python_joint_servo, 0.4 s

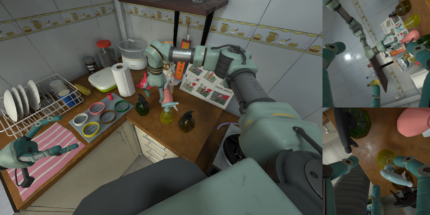R joints 89 34 -92 85 -124 105 -47, 564 -195 208, 1 1 -100, -42 -91 -1, 73, tips 0 -45 147, 38 22 146, -38 22 147. L joints 27 70 -42 108 -34 63 65, 400 200 299, 9 -100 0, 0 0 -100, 121, tips 0 68 147, 59 -34 147, -59 -34 147. Torso joints 500. Base. Head -22 49. Camera 99 -29 672, 61 -25 -75, -38 -92 0
right.servo_j([1.556, 0.594, -1.605, 1.489, -2.157, 1.825, -0.816])
right.gripper.move(0.073)
right.move_thumb(0.000, -0.045, 0.147)
right.move_index(0.038, 0.022, 0.146)
right.move_middle(-0.038, 0.022, 0.147)
left.servo_j([0.463, 1.217, -0.726, 1.892, -0.598, 1.107, 1.129])
left.gripper.move(0.121)
left.move_thumb(0.000, 0.068, 0.147)
left.move_index(0.059, -0.034, 0.147)
left.move_middle(-0.059, -0.034, 0.147)
torso.move(0.500)
base.move(0.000, 0.000, 0.000)
head.move(-0.390, 0.850)

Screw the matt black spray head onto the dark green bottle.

right.servo_j([1.594, 0.300, -1.693, 1.024, -2.046, 1.778, -1.491])
right.gripper.move(0.074)
right.move_index(0.039, 0.022, 0.147)
right.move_middle(-0.039, 0.022, 0.147)
left.servo_j([0.462, 1.218, -0.725, 1.893, -0.597, 1.107, 1.128])
left.move_middle(-0.060, -0.035, 0.147)
base.move(0.000, 0.000, 0.001)
